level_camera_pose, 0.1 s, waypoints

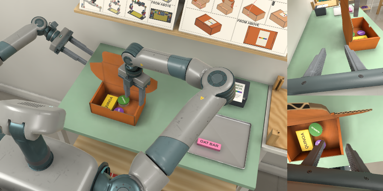R -29 1033 825, 0 100 1, 80 1 -61, 64. L -257 1016 1060, 83 47 -30, -34 0 -94, 57. Base. Camera 1157, 1 78 63, 100 -1 0
R493758456500600501580501439064 L436754515583547470466500406057 B500500500

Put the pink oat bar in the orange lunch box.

R513758449500600500566500425049
